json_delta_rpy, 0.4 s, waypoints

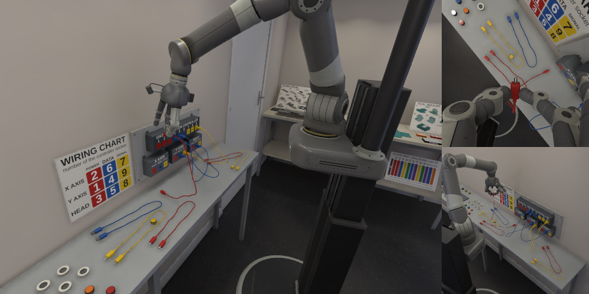R 608 165 1214, 18 12 -98, 58 -81 1, 10, tips 0 -18 175, 30 99 175, 0 15 178, -30 98 176. Base. Camera 250 907 1523, 19 -89 -41, -97 -23 6

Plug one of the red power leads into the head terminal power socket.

{"arm": {"position": {"x": 8.4, "y": 6.5, "z": 113.2}, "rotation": {"roll": 2.9, "pitch": -4.2, "yaw": -18.6}, "grip": 0.00, "thumb": {"thumb_x": 0.0, "thumb_y": 6.4, "thumb_z": -2.5}, "index": {"index_x": 0.0, "index_y": -0.2, "index_z": 0.1}, "middle": {"middle_x": 0.0, "middle_y": -10.9, "middle_z": -4.2}, "ring": {"ring_x": 0.0, "ring_y": -0.1, "ring_z": 0.1}}, "base": {"forward": 0.2, "left": 0.0, "turn_left": 0.0}}
